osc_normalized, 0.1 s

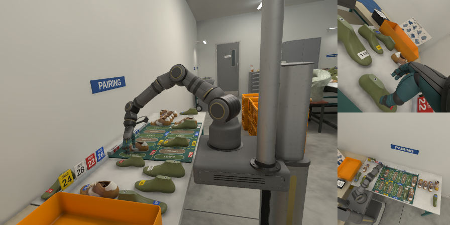R 513 12 89, -1 0 -100, -1 100 0, 54, tips 13 6 105, 18 73 106, 3 72 106. Base. Camera 86 724 464, 27 -93 -24, -96 -26 -9

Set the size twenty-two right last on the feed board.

[0.003, -0.002, -0.005, 0.000, 0.000, 0.000, -0.36, 0.000, 0.000, 0.000, 0.000, 0.000, 0.000, 0.000, 0.000, 0.000, 0.000, 0.000, 0.000]
